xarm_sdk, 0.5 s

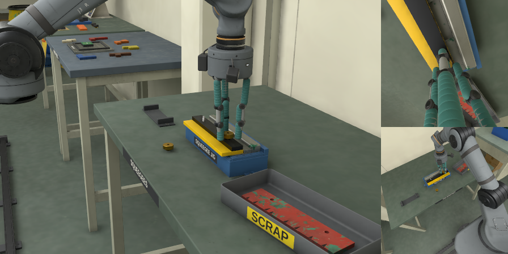R 651 -49 86, 0 0 -100, 95 32 1, 33. Base. Camera 181 -938 467, 36 86 -35, 92 -39 0
arm.set_servo_cartesian([650.7, -49.4, 85.9, 179.7, 0.0, 108.6])
arm.set_gripper_position(222)
base.move(0.0, 0.0, 0.0)

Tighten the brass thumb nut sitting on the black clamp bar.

arm.set_servo_cartesian([651.4, -49.5, 85.8, 180.1, 0.3, 110.3])
arm.set_gripper_position(109)
base.move(0.0, -0.1, 0.0)
